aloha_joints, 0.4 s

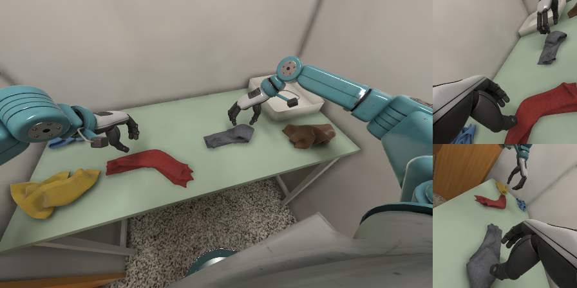R joints 65 60 -56 90 104 -65 -52, 520 -285 889, 2 6 -100, 34 94 6, 50, tips 15 14 124, 21 79 125, 4 79 125. L joints 84 41 -74 113 58 -70 40, 523 103 943, 0 0 -100, -85 53 0, 32, tips 15 -23 124, 21 -71 125, 4 -70 125. Torso joints 257. Base. Head -22 52. Camera 158 -28 1304, 57 -23 -79, -38 -93 0
[1.464, 0.718, -1.292, 1.970, 1.014, -1.225, 0.691, 0.33, 0.015, -0.023, 0.124, 0.021, -0.071, 0.125, 0.004, -0.070, 0.125, 1.135, 1.053, -0.980, 1.576, 1.822, -1.137, -0.902, 0.52, 0.015, 0.014, 0.124, 0.021, 0.079, 0.125, 0.004, 0.079, 0.125, 0.257, 0.000, 0.000, 0.000, -0.385, 0.908]

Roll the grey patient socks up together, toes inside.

[1.464, 0.718, -1.292, 1.970, 1.014, -1.225, 0.690, 0.33, 0.015, -0.023, 0.124, 0.021, -0.071, 0.125, 0.004, -0.071, 0.126, 0.998, 1.110, -0.885, 1.529, 2.032, -1.067, -1.127, 0.52, 0.015, 0.014, 0.124, 0.021, 0.079, 0.125, 0.004, 0.079, 0.125, 0.257, 0.000, 0.000, 0.000, -0.382, 0.908]
